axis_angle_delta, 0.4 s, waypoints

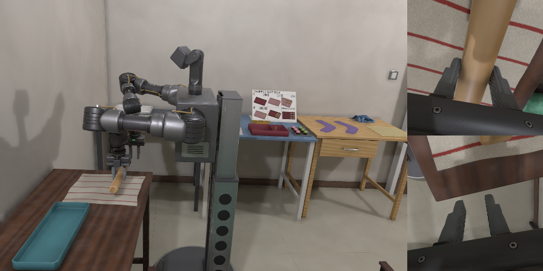R 356 -195 880, -1 0 -100, 100 -4 -1, 28. L 406 -6 844, 0 0 -100, -100 4 0, 40. Base. Camera 120 1446 1584, -8 -94 -33, -100 6 6

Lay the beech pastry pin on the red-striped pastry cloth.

right position: 0.0 0.0 0.1
left position: -0.1 0.0 -1.4; gripper: 2.6
